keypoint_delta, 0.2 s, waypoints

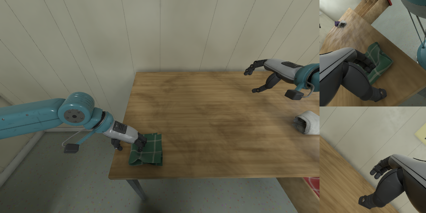R 359 245 386, -8 87 49, -15 -50 85, 59, tips 15 10 124, 21 84 125, 4 84 125. L -111 410 193, -4 100 0, -100 -4 -2, 56, tips 15 -11 124, 21 -82 125, 4 -82 125. Base. Head 0 45. Camera 1227, 0 71 71, 100 0 0

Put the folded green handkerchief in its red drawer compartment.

R499500500501503496500499504t500500500i500500500m500501500 L471501498500501498500500498t500499500i500501500m500500500 B500500500
